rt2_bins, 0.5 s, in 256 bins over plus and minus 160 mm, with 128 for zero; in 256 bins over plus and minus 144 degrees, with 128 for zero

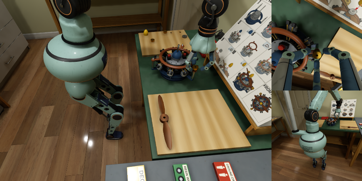R 478 -265 910, 0 1 -100, -10 -100 -1, 39, tips 0 -27 147, 24 14 146, -24 14 146. Base. Camera 194 -765 1342, 3 67 -74, 100 -8 -4

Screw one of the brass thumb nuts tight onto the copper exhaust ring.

0 128 128 128 128 128 185 185 128 128 128 128 128 128 128 128 128 128 128 128
